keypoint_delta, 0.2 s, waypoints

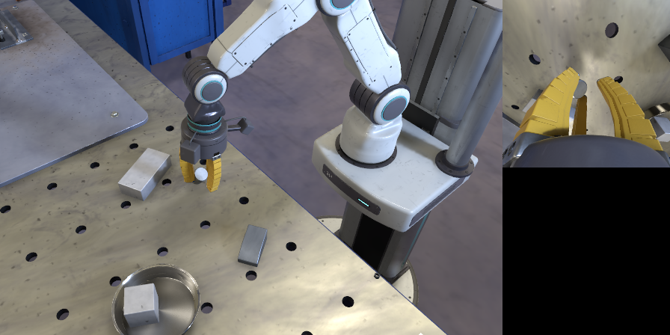R -99 691 619, -8 100 -4, 58 2 -81, 36. Camera 747, 0 73 69, 100 0 0

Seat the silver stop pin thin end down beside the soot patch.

R503500508498499495479498495
